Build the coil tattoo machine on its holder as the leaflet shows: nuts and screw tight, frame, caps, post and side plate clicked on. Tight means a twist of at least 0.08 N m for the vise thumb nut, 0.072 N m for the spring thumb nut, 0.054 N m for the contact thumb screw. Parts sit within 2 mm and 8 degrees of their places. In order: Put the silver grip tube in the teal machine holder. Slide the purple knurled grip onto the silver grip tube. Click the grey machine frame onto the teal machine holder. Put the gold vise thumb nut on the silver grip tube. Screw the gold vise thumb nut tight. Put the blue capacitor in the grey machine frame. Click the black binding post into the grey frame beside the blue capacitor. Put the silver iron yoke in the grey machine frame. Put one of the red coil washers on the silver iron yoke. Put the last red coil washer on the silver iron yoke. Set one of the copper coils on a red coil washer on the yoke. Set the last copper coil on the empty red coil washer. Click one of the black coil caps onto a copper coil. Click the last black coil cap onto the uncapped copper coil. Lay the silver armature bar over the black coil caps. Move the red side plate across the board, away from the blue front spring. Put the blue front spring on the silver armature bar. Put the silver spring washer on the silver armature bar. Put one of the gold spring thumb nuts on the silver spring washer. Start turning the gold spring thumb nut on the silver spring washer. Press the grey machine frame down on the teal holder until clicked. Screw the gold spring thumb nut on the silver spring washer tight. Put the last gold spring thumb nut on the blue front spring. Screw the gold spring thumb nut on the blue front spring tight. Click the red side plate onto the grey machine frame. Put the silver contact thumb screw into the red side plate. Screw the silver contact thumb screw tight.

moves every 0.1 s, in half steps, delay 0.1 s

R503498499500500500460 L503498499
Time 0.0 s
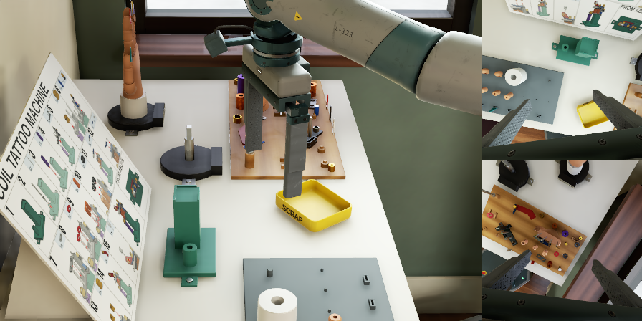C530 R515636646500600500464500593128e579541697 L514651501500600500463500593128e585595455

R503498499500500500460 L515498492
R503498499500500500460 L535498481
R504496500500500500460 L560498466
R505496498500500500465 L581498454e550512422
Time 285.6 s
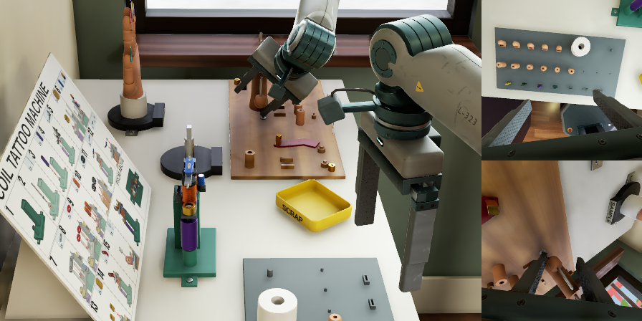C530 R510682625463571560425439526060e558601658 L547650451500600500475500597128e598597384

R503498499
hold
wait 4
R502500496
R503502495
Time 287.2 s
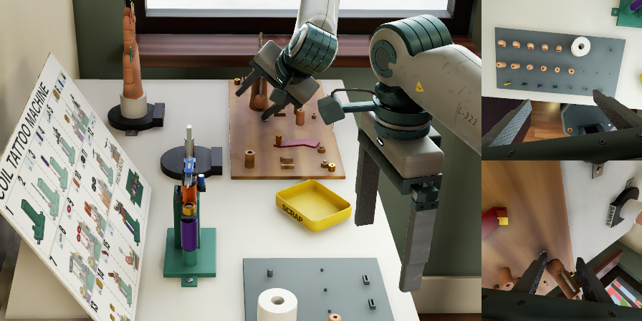C530 R510683621463570561425439526060e556603656 L547651451500600500475500597128e598597385

R502500486
R503500484
R502500486
R502500486
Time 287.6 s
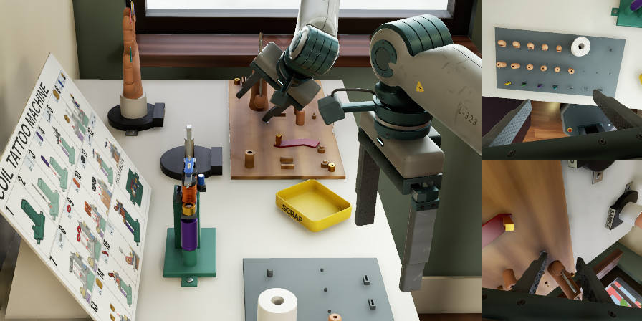C530 R510683619463570561425439526060e555603654 L547650451500600500475500597128e598597385

R502500486
R502500486
R501494489
R502488492
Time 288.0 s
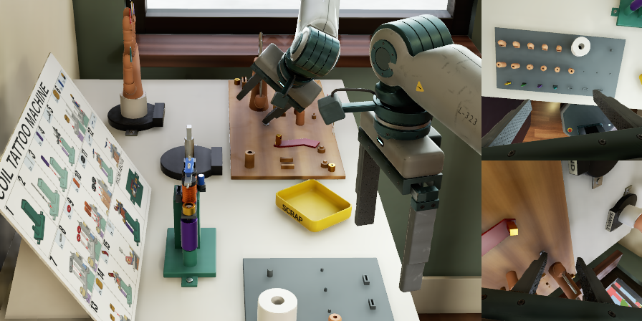C530 R511683617463571560425439526060e554604653 L547650451500600500475500597128e598597385

R503482493
R505480494
R509482491
R509482491
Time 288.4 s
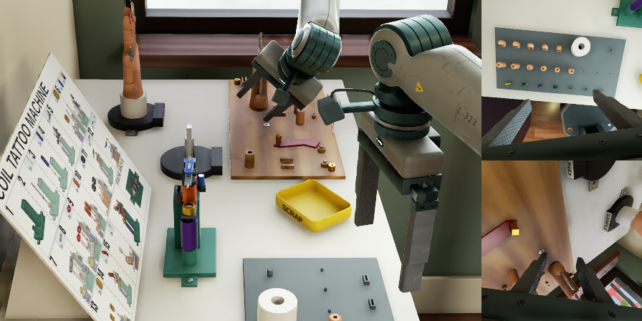C530 R511680615463571560425439526061e553604653 L547651451500600500475500597128e598597384

R510484489
R508484488
hold
hold
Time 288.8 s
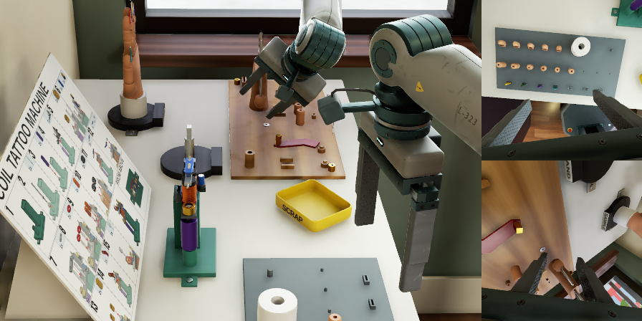C530 R512678613463571560425439526061e553603652 L547650451500600500475500597128e598597384

hold
hold
R503502499497488492500
R504506497492474483500
R504510497489456473500
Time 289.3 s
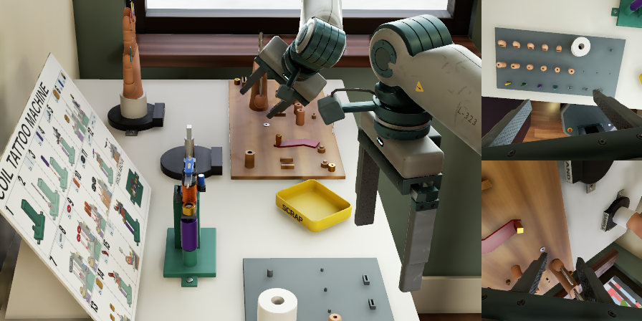C530 R512678613463571559424440525061e553603652 L547651451500600500475500597128e598597384

R504514495486444465500
R506516496484436459500
R507516494482432458460e547448555
R510516493482432458500
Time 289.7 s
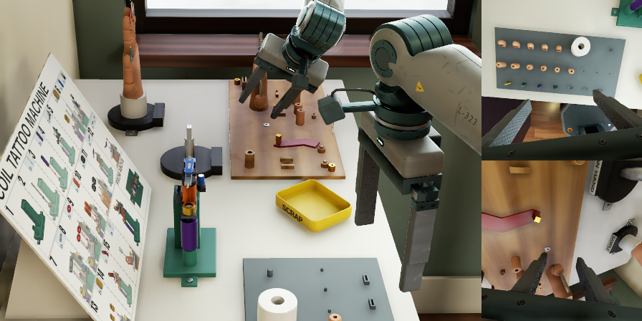C530 R513680612463583542409458503061e560597661 L547650451500600500475500597128e598597384

R510516493482432458500
R511516494481430456500
R511514496481430456500
R512510497482434458500
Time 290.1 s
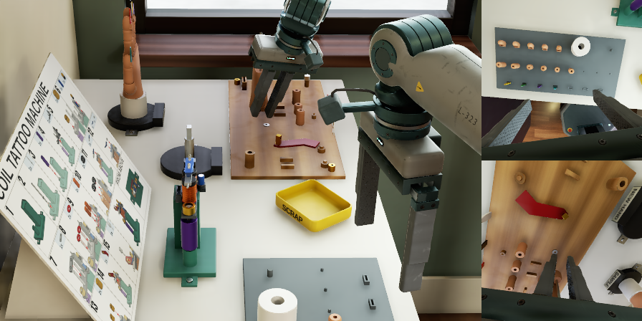C530 R514684612474595519408482467021e567589670 L547650451500600500475500597128e598597384

R512508497483438461500
R512506497486450469500
R510504498489462477500
R507502499494478489500
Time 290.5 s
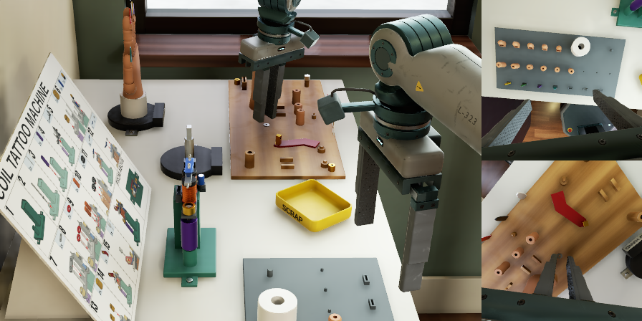C530 R516686611494600503424498435021e569586671 L547650451500600500475500597128e598597384

R505500498498490495500
hold
hold
hold
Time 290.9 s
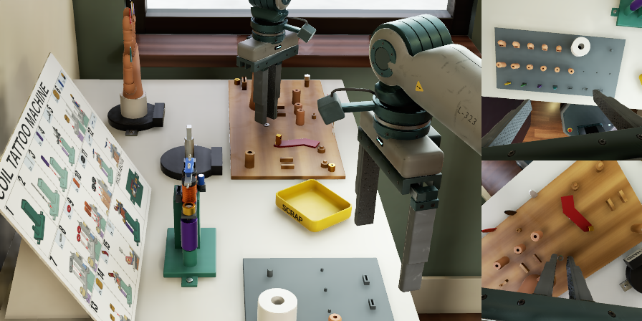C530 R517687611500600500430500428021e569587671 L547650451500600500475500597128e598597384

R502500501
R504504502
R504508502
R505510503
R504510500
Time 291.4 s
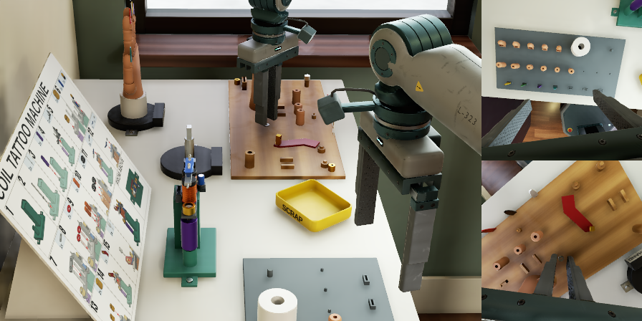C530 R517687612500600500430500428021e569587671 L547650451500600500475500597128e598597384

R504510500
R503506499
R503504499
hold
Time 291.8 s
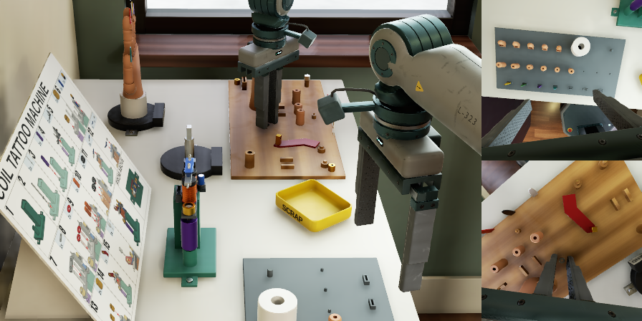C530 R517690612500600500430500428021e568588671 L547650451500600500475500597128e598597384

R501500498
R500500500
R500502500
hold
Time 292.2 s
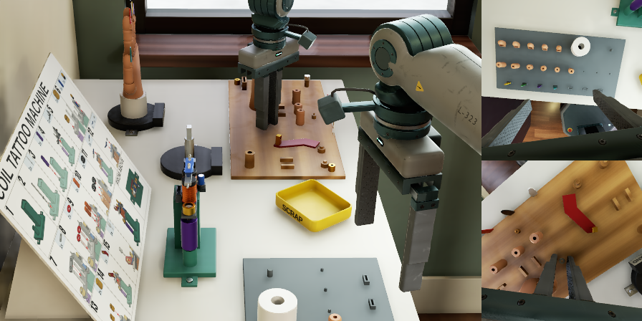C530 R517690612500600500430500428020e568588671 L547650451500600500475500597128e598597384

R503498499
hold
hold
hold
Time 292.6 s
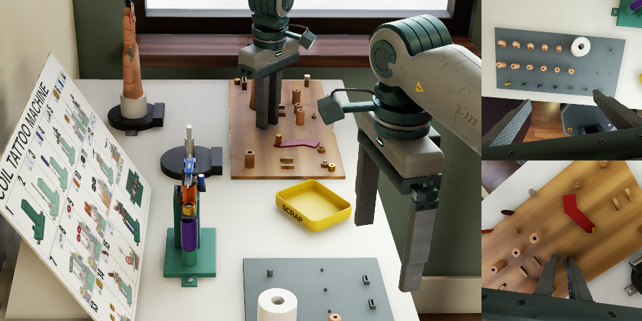C530 R517690612500600500430500428020e568588671 L547651451500600500475500597128e598597385

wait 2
R500498500
R500498500500500500497
R500498500500500500496
hold
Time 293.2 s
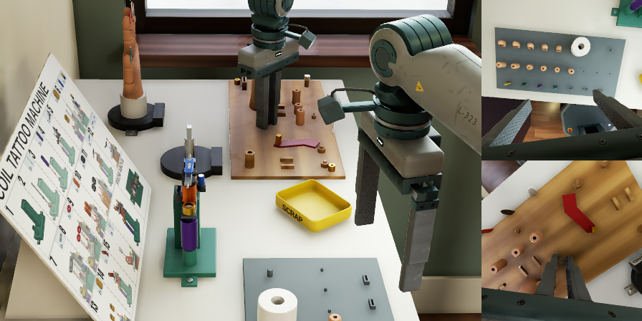C530 R517690612500600500430500428017e568588671 L547650451500600500475500597128e598597384

R503498499500500500497
hold
R503498499500500500497
hold
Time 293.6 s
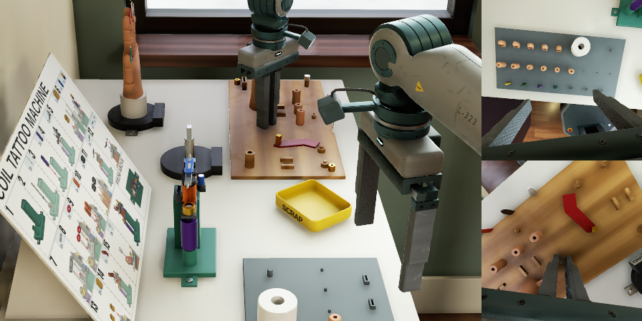C530 R517690612500600500430500428012e568588671 L547650451500600500475500597128e598597384

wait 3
R503498499500500500497
R501496498
R499484493
R495472482500502500500
R488464464502508501500
R481464442502516501500
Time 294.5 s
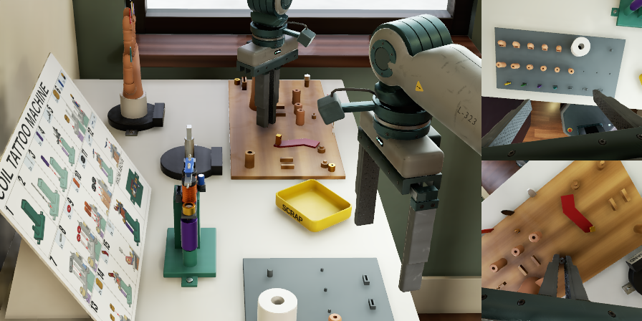C530 R517688611500600500430500428012e568587670 L547650451500600500475500597128e598597384

R470460418500522500500
R463456401500526500500
R460452393500528500500
R460450393500528500500
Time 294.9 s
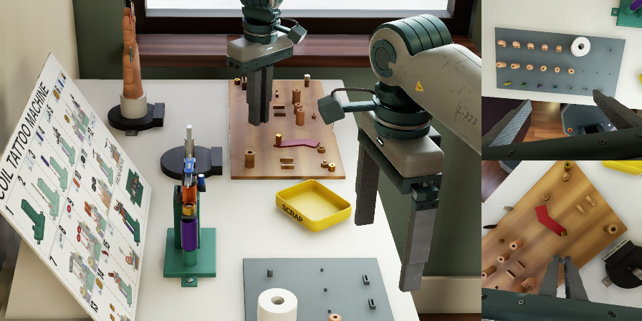C530 R512681598500600500422500437012e560588664 L547650451500600500475500597128e598597385

R460448393500528500500e427494419
R460448393500528500500e429488416
R461450391500528500500e433488413
R460450393499528502500e438490411
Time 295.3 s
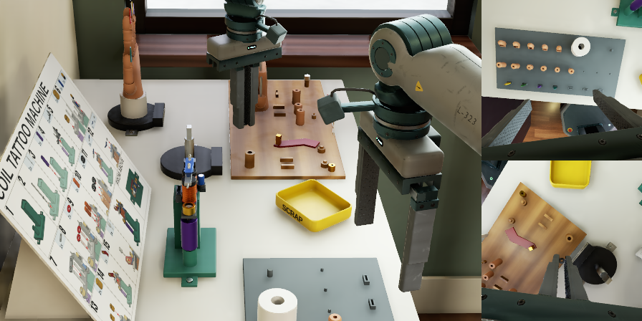C530 R504673579501600500412500452012e547587650 L547650451500600500475500597128e598597385

R461450391499528502500e440488406
R460450393499528502500
R460450393500528500500
R460450393500528500500
